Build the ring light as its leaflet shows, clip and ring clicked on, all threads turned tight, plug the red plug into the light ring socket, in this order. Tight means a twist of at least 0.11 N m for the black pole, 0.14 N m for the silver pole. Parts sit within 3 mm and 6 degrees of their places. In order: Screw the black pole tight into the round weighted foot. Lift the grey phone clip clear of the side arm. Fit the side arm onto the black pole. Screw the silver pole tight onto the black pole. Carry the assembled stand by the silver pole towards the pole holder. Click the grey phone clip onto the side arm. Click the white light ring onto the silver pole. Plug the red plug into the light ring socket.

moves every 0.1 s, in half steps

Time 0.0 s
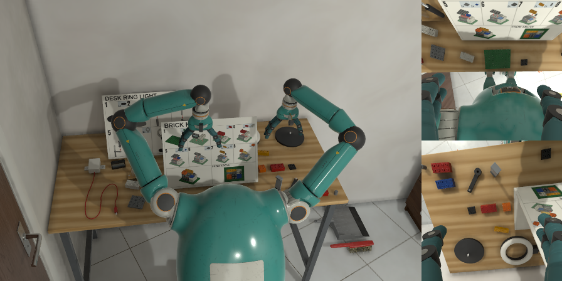C542 R587792588499600500400499491126t500425646i512574647m488574647e636748533 L499773546500600500600500510126t500575645i512426647m488426647e431745543

hold
R500496500 L500496500
R499486498e499486496 L499486498e506502517
R499472498e498470494 L501474497e510496526
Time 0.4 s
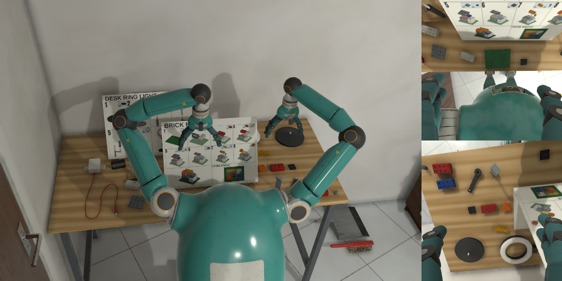C542 R587789588499600500400499491126t500425646i512574647m488574647e636747533 L499770546500600500600500510126t500575645i512426647m488426647e432745544

R500462500502500499500e497458493 L501462497502500499500e510484522
R502452499e494452490 L499452498e513476517
R501444497e491450488 L499448498e513470512
R499448498e492450490 L499450498e510464505
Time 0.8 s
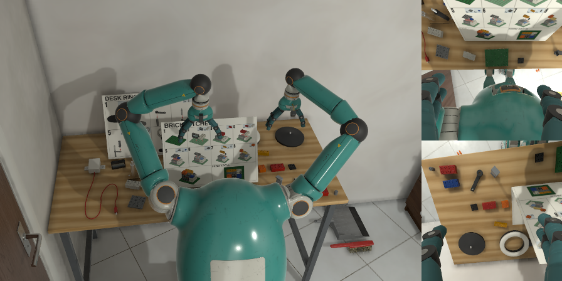C542 R587779588500600501400500491126t500425646i512574647m488574647e635737531 L499761546500600501600499510126t500575645i512426647m488426647e434740548

R499454498e494450490 L502454499e505460496
R500456500503500501500e493450488 L502458499e501458491
R499456498e493450488 L501458497503500501500e501458491
R501456497e491448488 L499456498e500458489
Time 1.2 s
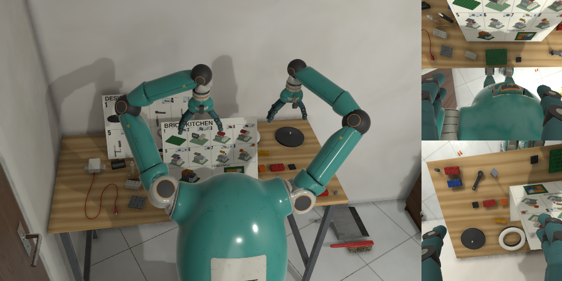C542 R587768587499600502400499491126t500425646i512574647m488574647e633726528 L499750545500600502600500510126t500575645i512426647m488426647e435731546

R501458497e491448488 L499460498e498458488
R499456498e491446487 L501458497e499458485
R500456500e488444485 L501458497e500456483
R500458500e485444484 L499458498e499458481
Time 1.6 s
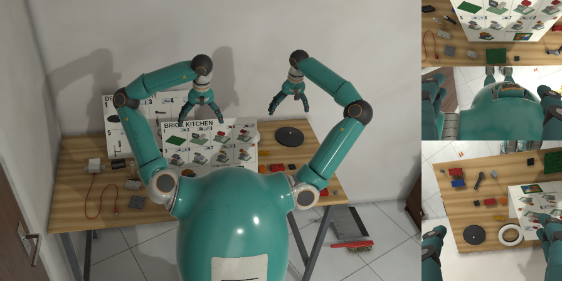C542 R587758587499600502400499491126t500425646i512574647m488574647e631713525 L499740545500600502600500510126t500575645i512426647m488426647e435721543

R499462498e485446484 L500462500e498460479
R500462500e487452488 L501462502e500460477
R501466502e495466498 L501464502e498462473
R500478504499500498500e498482507 L500476506497500499500e497468471
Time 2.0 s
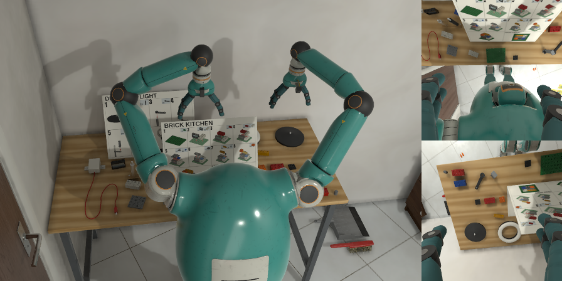C542 R587750587499600502400499491126t500425646i512574647m488574647e628703523 L499732545500600502600500510126t500575645i512426647m488426647e435712538

R500492506497500499500e499496513 L500490511e497478475
R499506509e504510516 L498502511497500499500
R500510506498500501500e502510512
Re503504503 L501498502500500500500
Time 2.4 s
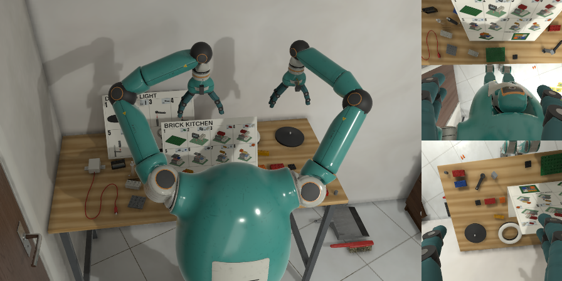C542 R587751588499600499400499491126t500425646i512574647m488574647e628704526 L499732547501600499600500510126t500575645i512426647m488426647e435710535

hold
hold
hold
R500498500
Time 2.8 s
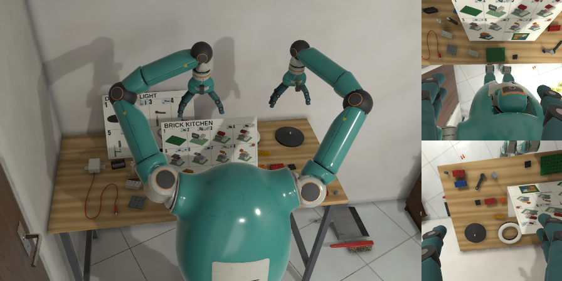C542 R587751588499600500400499491126t500425646i512574647m488574647e628704526 L499732547500600500600500510126t500575645i512426647m488426647e435709535

R504494499
R509490496502502499500
R514486497504504500500
R518482495506506500500e507490480
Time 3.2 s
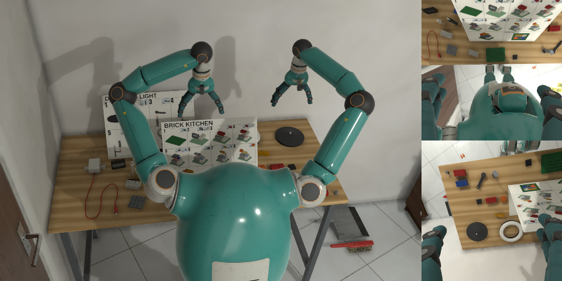C542 R589749588499600502400499493126t500425646i512574647m488574647e629704525 L499732547500600500600500510126t500575645i512426647m488426647e435709535

R521478494506506500500
R523476493506506500500 L499500498
R529474491507508502500e516494475
R534472489509508501500e518492469
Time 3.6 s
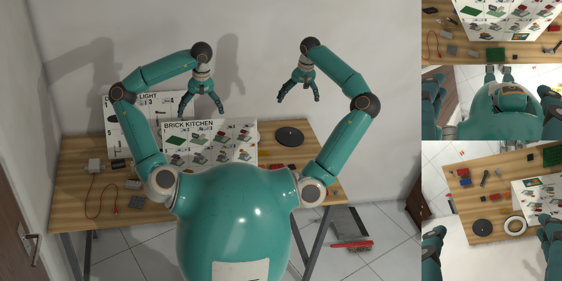C542 R595744586499600507400499499126t500425646i512574647m488574647e632702520 L499732547500600500600500510126t500575645i512426647m488426647e435710535

R536470488509508501500e519494467
R538470487510510503500e521496466
R540474487508512505500e526502467
R543470483510512505500e528504461
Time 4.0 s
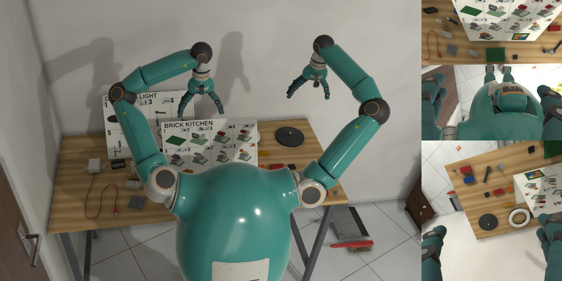C542 R604737584497599515400496506126t500425646i512574647m488574647e637702512 L499732547500600500600500510126t500575645i512426647m488426647e435710535

R543472479510510505500e528504457
R543478479509510507500e531510463
R541476480510510509500e532514462
R541486480508510510500e532520466
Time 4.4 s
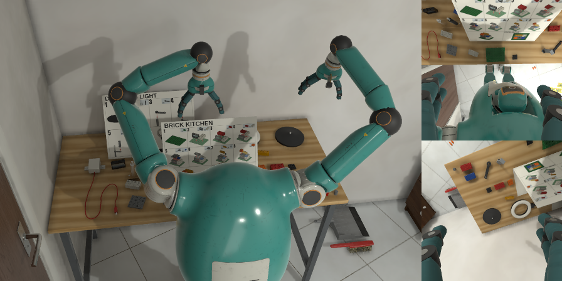C542 R612732580493597522401491513126t500425646i512574647m488574647e644704504 L499732546500600500600500510126t500575645i512426647m488426647e435709535

R540490480509510512500e533524468
R536490482507508512500e534528472
R531494481507506512500e534530476
R528500485508504514500e533532479
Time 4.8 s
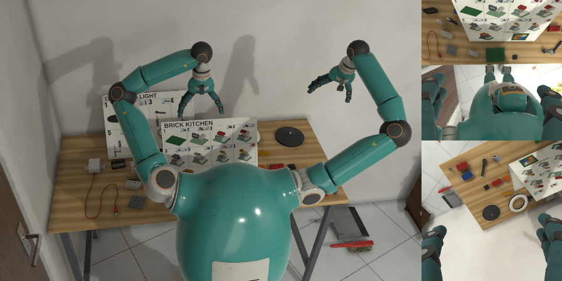C542 R621730576485594530404479518126t500425646i512574647m488574647e652710497 L499732546500600500600500510126t500575645i512426647m488426647e435709535

R522506490506502515500e529536487
R514508492504500516500e528538494
R507510495503498514500e527542503
R499510498503496514500e524540506
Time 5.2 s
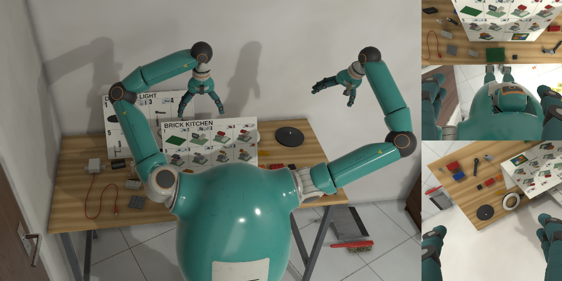C542 R623732574474591533407467517126t500425646i512574647m488574647e658719496 L499732546500600500600500510126t500575645i512426647m488426647e435709535

R490516502501494515500e520538512
R481512505503492514500e516538520
R473512508502490512500e515536527
R467510508502488510500e508530533
